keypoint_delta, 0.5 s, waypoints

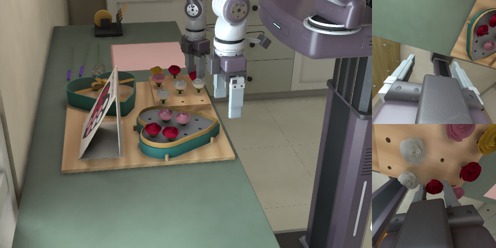R 35 690 1606, 1 100 0, -62 0 78, 44. L 98 528 1061, 1 100 0, -26 0 97, 94. Base. Camera 769, 0 48 88, 100 -1 0

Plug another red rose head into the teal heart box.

R501509500497500505504500495 L500500500 B500500500
